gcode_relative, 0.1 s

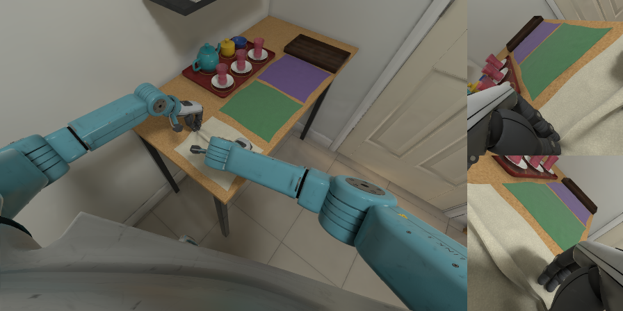R 453 94 16, -1 0 -100, 95 -32 -1, 40, tips 15 19 124, 21 74 125, 4 75 126. L 541 273 38, 0 0 -100, -91 41 0, 0, tips 15 -39 125, 22 -49 125, 4 -45 124. Base. Head 15 58. Camera 116 18 607, 51 14 -85, 26 -97 0

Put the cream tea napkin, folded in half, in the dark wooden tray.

T1 G91 G1 X0.0 Y0.0 Z-1.7 A0.0 B0.0 C0.0 S39.7
T2 G91 G1 X0.0 Y0.0 Z0.0 A0.0 B0.0 C0.0 S0.4
